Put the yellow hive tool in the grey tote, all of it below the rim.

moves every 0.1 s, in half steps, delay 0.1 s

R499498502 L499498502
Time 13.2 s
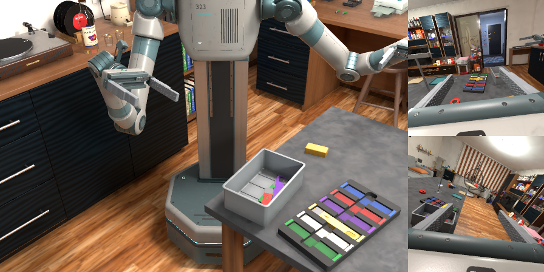C533 R466633498568507427431471433128e425702589 L646640540439507421421497561128e644684648

R499502502 L499502502
R499514502e500516500 L499512502e500514500
R497530503e500532500 L499528502e500532500
R497548503e501548502 L499546502e499548498
R498562501e502558508 L499562502e496558499
R498562501e502560508 L499562502e496560501
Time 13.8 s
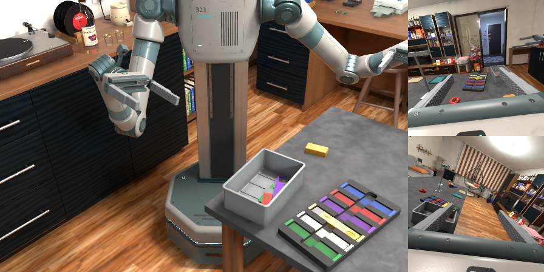C533 R465638498568507427431471433128e425708589 L646645540439507421421497561128e644690648

R499560502e503558503 L497558503e498558501
R499558502e502558501 L497556503e500558500
R499556502e502558499 L496554501e500558500
R499556502e500558500 L498556501e500558500
R499554502e500556500 L498554501e502556499
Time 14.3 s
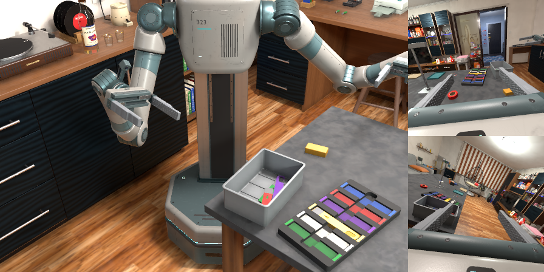C533 R466649498568507427431471433128e425717590 L646657540439507421421497561128e644699648

R497554503e500556500 L499554502e502556499
R497554503e500556500 L499554502e502556499
R497548503e498554494 L499548502e503554497
R499536502e498544488 L499534502e507546496
Le507528496
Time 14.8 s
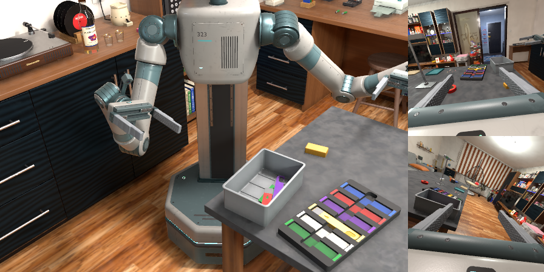C533 R465661498568507427431471433128e425730589 L646669540439507421421497561128e644712648

hold
hold
hold
R510500497500500500460
R524500491502502501460
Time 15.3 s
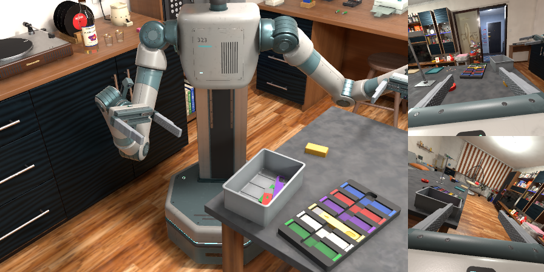C533 R466663498568507427431471433117e425732588 L646670540439507421421497561128e645714648

R552502478507502502460
R578506468512504505460
R602508457519504507463e571478437
R617512452521506508500
R624512448524506510500
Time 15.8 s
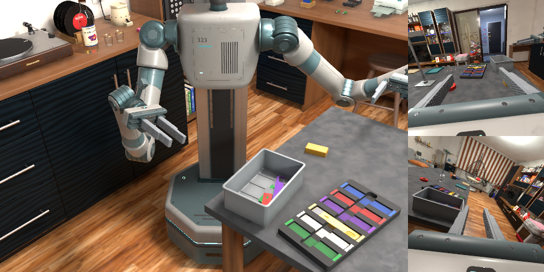C533 R481665491566516426431475432040e435729580 L646670540439507421421497561128e644714648

R629514449524508510500
R629514449526508511500e600456430
R629516449528508510500e603452433
R629516449528508510500e597446435
R629518449528508510500e561436431
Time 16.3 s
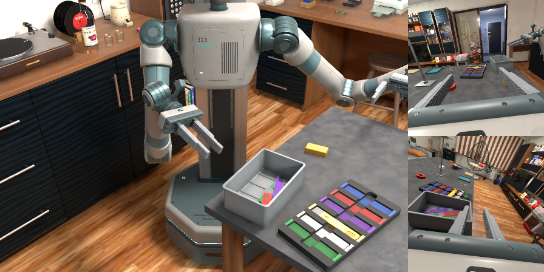C533 R507668480561533428429482432040e454720566 L646670540439507421421497561128e644714648

R629518450529508512500e525424425
R627520451529508512500e500410416
R625524452529508512500e495398414
R625526450529508512500e499388413
R625530450528508510500e508378416
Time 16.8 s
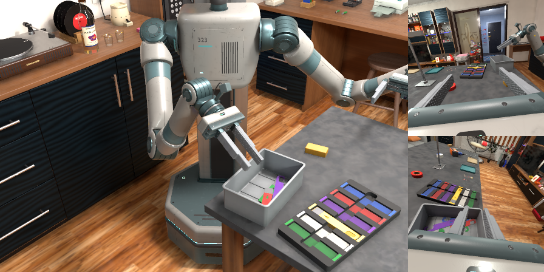C533 R533672470553552433427489433040e458703551 L646670540439507421421497561128e644714648

R623530450528508510500e520370421
R621534451528508510500e535362429
R622536453528508508500e550358439
R622540453526508509500e567356451
R620544453523508508500e583358464
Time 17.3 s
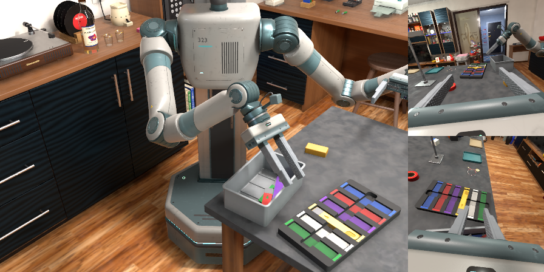C533 R559680461545568442424495436040e465677537 L646670540439507421421497561128e644714648

R610546456521506508500e594366480
R599546460518506505500e602376492
R574536467516504504500
R549526477
R526514488
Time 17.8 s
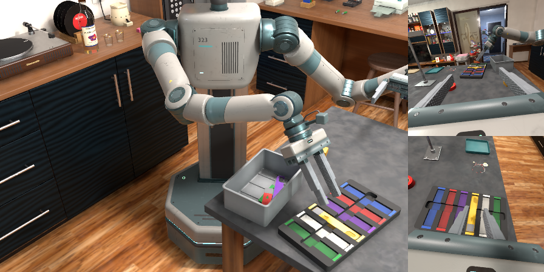C533 R578689453539577449421499438040e483655535 L646670540439507421421497561128e644714648

hold
hold
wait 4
R499496502
R497494505
hold
